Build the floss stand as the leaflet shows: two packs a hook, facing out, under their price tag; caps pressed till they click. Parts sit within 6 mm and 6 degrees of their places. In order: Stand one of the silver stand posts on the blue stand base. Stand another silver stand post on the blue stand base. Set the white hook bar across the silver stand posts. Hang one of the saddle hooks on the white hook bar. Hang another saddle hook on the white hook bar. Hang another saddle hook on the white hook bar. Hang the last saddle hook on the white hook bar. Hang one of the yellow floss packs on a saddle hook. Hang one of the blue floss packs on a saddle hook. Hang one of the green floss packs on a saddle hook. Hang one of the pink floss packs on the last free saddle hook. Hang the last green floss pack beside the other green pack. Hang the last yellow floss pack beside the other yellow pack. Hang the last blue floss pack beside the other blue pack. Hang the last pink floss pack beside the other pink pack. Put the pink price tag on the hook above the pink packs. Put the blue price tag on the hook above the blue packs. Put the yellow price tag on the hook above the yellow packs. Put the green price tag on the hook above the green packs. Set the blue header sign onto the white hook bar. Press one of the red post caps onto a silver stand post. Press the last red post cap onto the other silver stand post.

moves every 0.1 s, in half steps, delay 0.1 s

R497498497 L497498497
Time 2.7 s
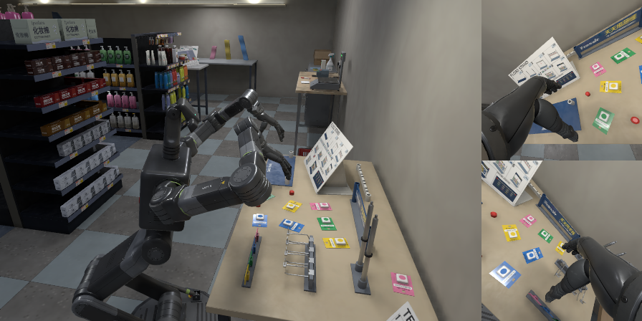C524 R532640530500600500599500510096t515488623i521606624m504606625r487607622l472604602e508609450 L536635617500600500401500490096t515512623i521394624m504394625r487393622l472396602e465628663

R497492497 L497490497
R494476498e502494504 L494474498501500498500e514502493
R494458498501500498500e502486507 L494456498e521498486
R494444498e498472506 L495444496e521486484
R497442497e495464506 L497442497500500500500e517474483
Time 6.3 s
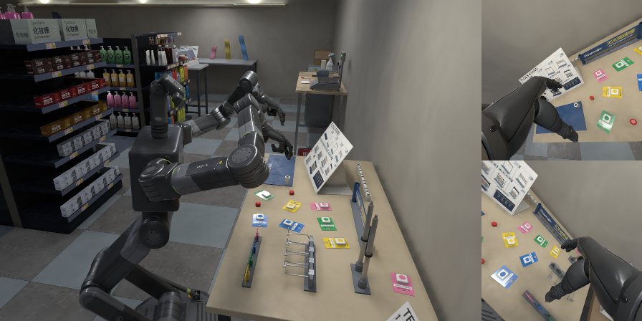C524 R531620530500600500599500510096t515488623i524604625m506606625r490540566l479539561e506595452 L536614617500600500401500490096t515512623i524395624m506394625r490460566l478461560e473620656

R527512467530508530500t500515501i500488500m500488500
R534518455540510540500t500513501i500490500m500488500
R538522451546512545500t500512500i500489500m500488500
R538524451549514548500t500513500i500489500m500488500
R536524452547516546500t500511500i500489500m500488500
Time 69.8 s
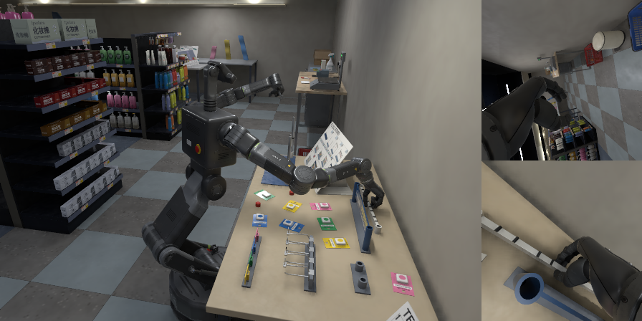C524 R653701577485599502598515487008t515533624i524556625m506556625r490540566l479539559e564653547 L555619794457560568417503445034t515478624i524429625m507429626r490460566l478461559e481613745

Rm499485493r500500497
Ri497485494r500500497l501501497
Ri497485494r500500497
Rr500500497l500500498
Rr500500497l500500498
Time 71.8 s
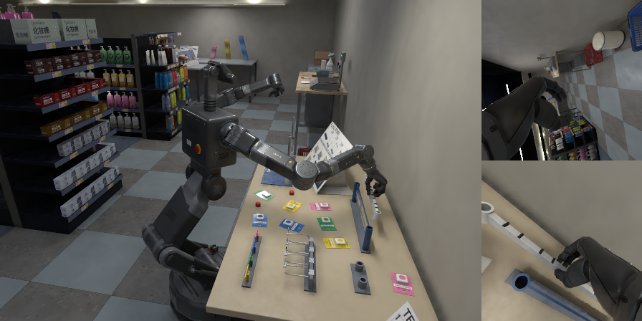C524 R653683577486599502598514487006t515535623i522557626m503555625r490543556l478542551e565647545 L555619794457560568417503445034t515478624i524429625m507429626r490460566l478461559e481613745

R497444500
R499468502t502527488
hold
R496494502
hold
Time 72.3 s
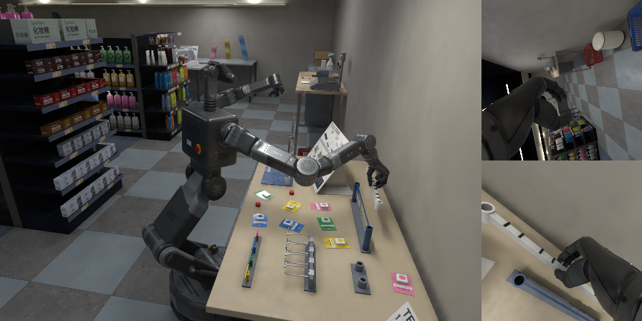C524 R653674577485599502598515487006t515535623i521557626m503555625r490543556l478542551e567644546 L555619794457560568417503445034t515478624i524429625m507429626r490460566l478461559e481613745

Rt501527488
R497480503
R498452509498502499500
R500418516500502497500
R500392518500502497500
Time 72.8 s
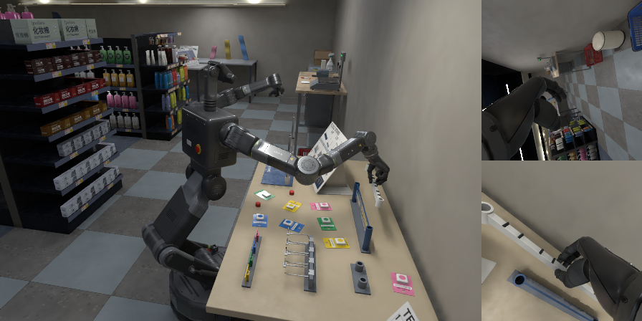C524 R653668578486599502598514486006t514535623i521557626m503555625r490543556l478542551e568642547 L555619794457560568417503445034t515478624i524429625m507429626r490460566l478461559e481613745

R501378521500504497500
R499376523
R499380523500504497500t500527489m502485492
R499380520
R499396517498502499500
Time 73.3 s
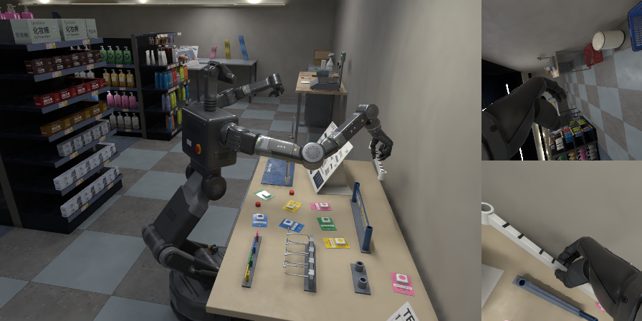C524 R654639583488599502598512483006t514535623i521556625m500554625r490543556l478542551e575631557 L555619794457560568417503445034t515478624i524429625m507429626r490460566l478461559e481613745

R499418514498502499500t501527488i499483492m504485491
R497452510
R496476505t500527488m502486492
Ri497486493m496490495
Rt503529488i497488495
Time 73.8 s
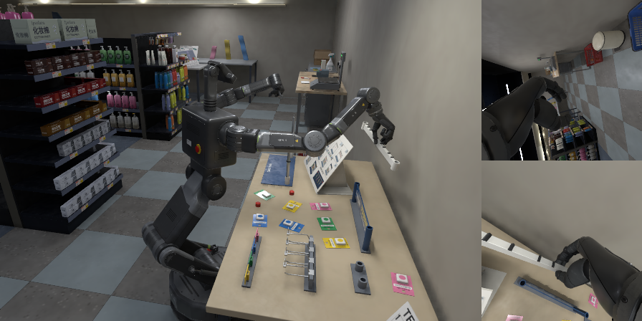C524 R654625586488599502598512482005t510534623i523552624m507557626r490543556l478542551e577620565 L555619794457560568417503445034t515478624i524429625m507429626r490460566l478461559e481613745

Rt508528488m500484491
hold
Rt509527489
Rm495486493
Rt511527489m495485493
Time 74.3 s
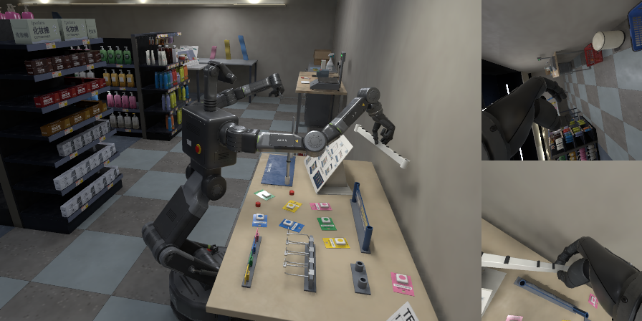C524 R654625586489599502598512482004t508535623i522552624m510557626r490543556l478542551e577620565 L555619794457560568417503445034t515478624i524429625m507429626r490460566l478461559e481613745

hold
Rt512527488m497483491
R496494502
hold
Ri498485493
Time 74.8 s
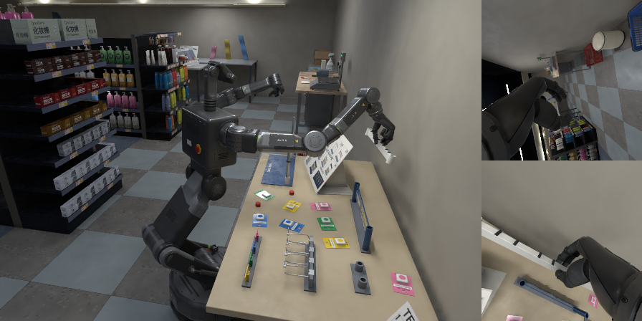C524 R654625586489599502598512482006t513534623i523555625m503555625r490543556l478542551e577620565 L555619794457560568417503445034t515478624i524429625m507429626r490460566l478461559e481613745

B497505503
Rt504528488i497482492m502488493 B491512507
B483521512
R486488504500500497500 B476530516
B470538520
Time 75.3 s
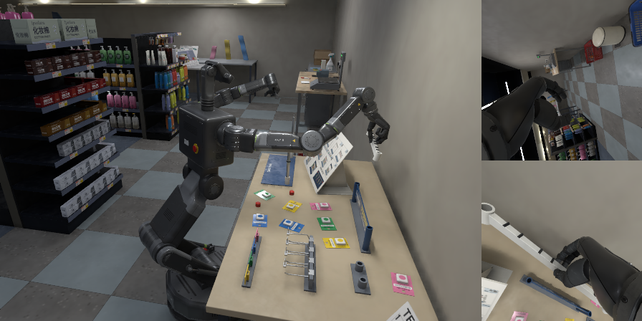C524 R649626593488599502598512484006t517534624i525556625m505554625r490543556l478542551e573620569 L545619799455559567418503443034t515478624i524429625m507429626r490460566l478461559e473613747

B466543524
B461548527
B459551528
B457554529
B457554530
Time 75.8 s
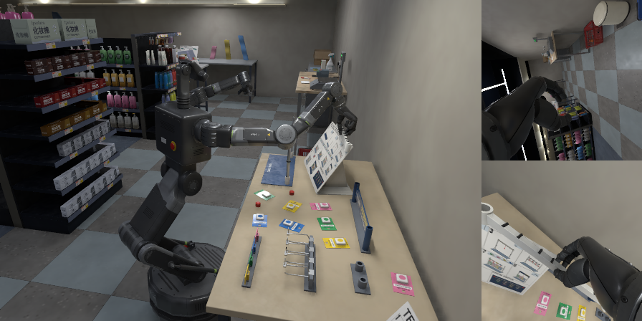C524 R621626619489599501599511493006t517534624i525556625m505554625r490543556l478542551e549621587 L498619815450560562424503436034t515478624i524429625m507429626r490460566l478461559e434613756

B458552530
Rt502529487i495482491 B459550528
B463546525
B468541523
B473534519
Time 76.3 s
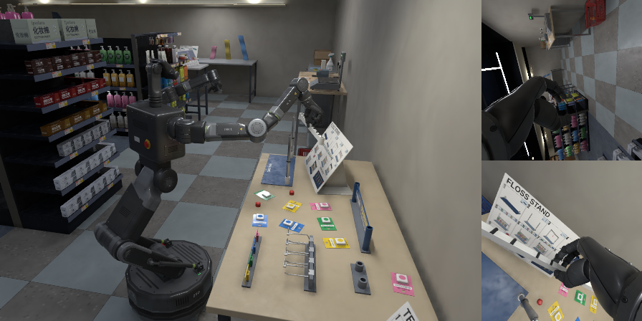C524 R587625645489599500599511503006t514533624i528552624m505555625r490543556l478542551e520621606 L445619827444560557431503428034t515478624i524429625m507429626r490460566l478461559e388613762

B479526514
Rt507530487i492486493 B486518510
B494508505
hold
Rt508530487i492485492
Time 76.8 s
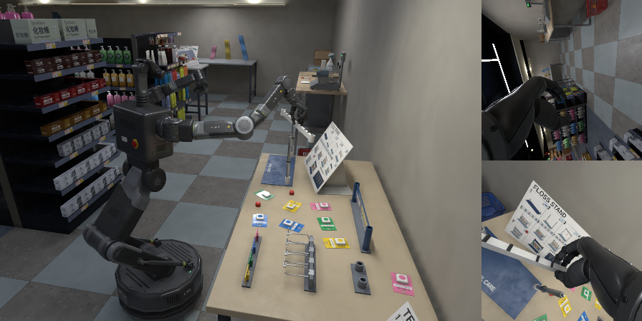C524 R574625654489599499599511507006t514533624i528551624m505556625r490543556l478542551e506621614 L425619830442560555434503425034t515478624i524429625m507429626r490460566l478461559e367613763

hold
hold
Rt507531486i501489495
Ri504490496m501491495
Rt501531486i503488495m501494497
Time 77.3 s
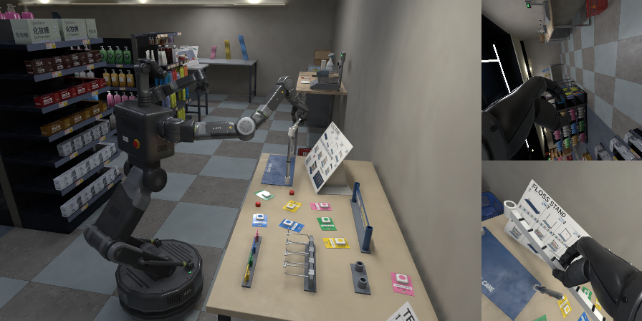C524 R575625653489599499599511507004t521534624i519556625m505550623r490543556l478542551e506621614 L426619830441560555433503425034t515478624i524429625m507429626r490460566l478461559e367613763

Rt496528487i499482492
Ri497480491m499494497
Rt496527488i498481492m499492496
R494494511501502498500i501483493m499491495
R493494543501506496500
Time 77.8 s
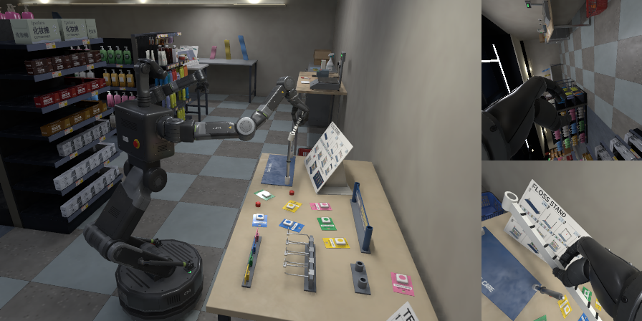C524 R575625654489599499599511507005t520535623i518557625m506553625r490543556l478542551e506621614 L426619830441560555433503425034t515478624i524429625m507429626r490460566l478461559e367613763

R493496582499512492500t496527488
R491496612500518487500
R489494620501518486500
R488494606500516487500
R488494575500512490500
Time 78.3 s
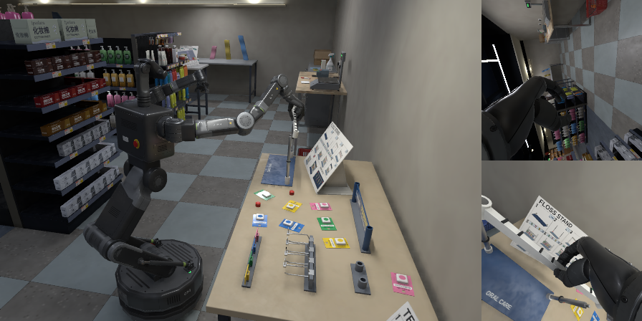C524 R574625677497600501600503495006t517535624i521556625m507556625r490543556l478542551e504619628 L426620830441560555433503425034t515478624i524429625m507429626r490460566l478461559e367613763

R492494538
R495496509501502498500
Rt498527488m498487494
hold
hold
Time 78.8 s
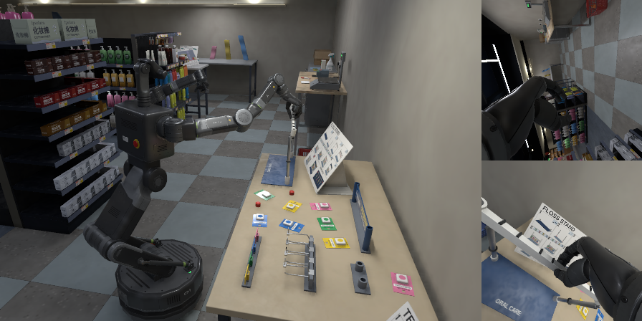C524 R574625684500600501600500491006t516535624i521556625m506556626r490543556l478542551e502617636 L426619830441560555433503425034t515478624i524429625m507429626r490460566l478461559e366613763

hold
Rm500486493
R496494499498500499500
R497488500491502498500
R496486502485506493500i500485494m498487494
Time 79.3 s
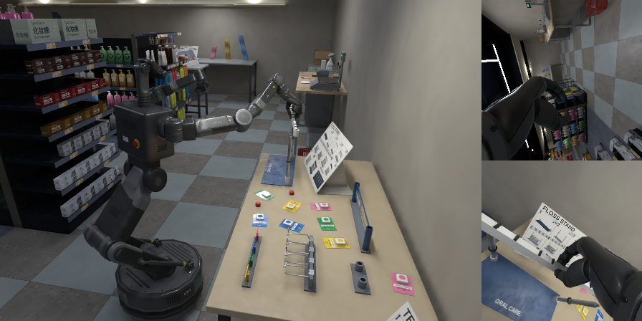C524 R574625684501600500600499491006t515535624i521555625m508556626r490543556l478542551e502617636 L426619830441560555433503425034t515478624i524429625m507429626r490460566l478461559e367613763

R493490502484512485500
R493502499487514481500
R494510498490514484500t501528487i497488494m496486492
R495510496493510489500
R496506499t505528488i497489495m497483491
